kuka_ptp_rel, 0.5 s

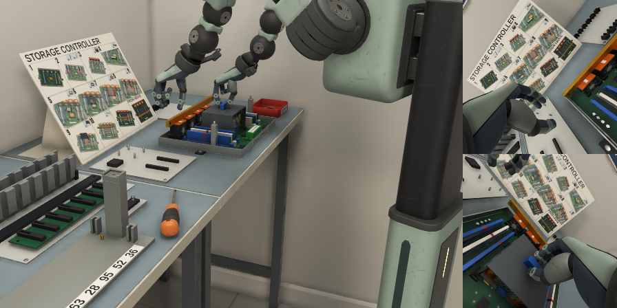R joints 128 -11 19 108 7 20 -4, 519 -28 85, 4 1 -100, 93 35 4, 7, tips 13 28 104, 20 48 106, 6 47 106, -8 35 47. L joints 135 -1 16 115 28 13 27, 519 176 124, 0 -1 -100, -94 -34 0, 32, tips 13 -17 105, 20 -62 105, 5 -62 105, -8 -34 55. Torso joints 794. Base. Camera -434 1052 481, 61 -71 -36, -75 -66 2

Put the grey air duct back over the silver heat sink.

R: PTP_REL {A1 -0.44, A2 -0.05, A3 -0.13, A4 -0.23, A5 -0.06, A6 0.18, A7 -0.08}
R: GRIP(10.6)
R: SET_thumb({thumb_x -2.0, thumb_y -19.0, thumb_z 6.5})
R: SET_index({index_x 1.5, index_y 10.5, index_z 3.1})
R: SET_middle({middle_x 1.1, middle_y 10.8, middle_z 4.2})
R: SET_ring({ring_x 0.0, ring_y -0.4, ring_z 0.0})
L: PTP_REL {A1 -0.06, A2 0.00, A3 -0.01, A4 -0.12, A5 -0.02, A6 -0.07, A7 -0.05}
